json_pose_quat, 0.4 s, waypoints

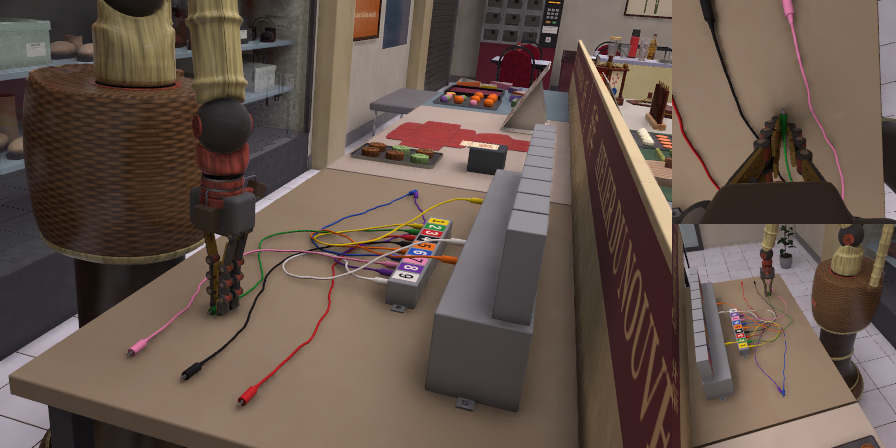R 400 -313 20, 0 0 -100, -98 20 0, 10. Base. Camera 839 -1136 486, -28 90 -34, 94 32 7
{"arm": {"position": [0.400, -0.313, 0.020], "rotation": [0.001, -0.632, 0.775, -0.001], "gripper": 0.010}, "base": [0.000, 0.000, 0.000]}

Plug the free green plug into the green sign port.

{"arm": {"position": [0.451, -0.248, 0.127], "rotation": [0.001, -0.712, 0.702, 0.001], "gripper": 0.000}}
